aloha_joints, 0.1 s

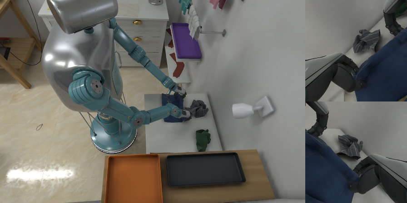R joints 35 4 -39 47 -8 -36 46, 578 -127 17, 10 0 -100, 100 0 10, 30, tips 15 24 124, 21 69 125, 4 69 126. L joints 43 -3 -55 36 -10 -36 63, 578 59 18, 10 0 -99, -99 0 -10, 31, tips 15 -24 124, 21 -70 125, 4 -69 125. Torso joints 366. Base. Camera 239 -595 1079, 10 50 -86, 99 -7 8
[0.742, -0.054, -0.957, 0.621, -0.180, -0.621, 1.102, 0.32, 0.015, -0.024, 0.124, 0.021, -0.070, 0.125, 0.004, -0.069, 0.125, 0.613, 0.073, -0.688, 0.828, -0.140, -0.620, 0.804, 0.31, 0.015, 0.024, 0.124, 0.021, 0.069, 0.125, 0.004, 0.069, 0.126, 0.366, 0.000, 0.000, 0.000]

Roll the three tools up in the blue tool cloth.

[0.760, -0.043, -1.028, 0.616, -0.147, -0.621, 1.147, 0.24, 0.015, -0.027, 0.124, 0.021, -0.066, 0.125, 0.004, -0.065, 0.125, 0.606, 0.076, -0.687, 0.833, -0.148, -0.619, 0.809, 0.23, 0.015, 0.028, 0.124, 0.021, 0.064, 0.125, 0.004, 0.063, 0.126, 0.366, 0.000, 0.000, 0.000]
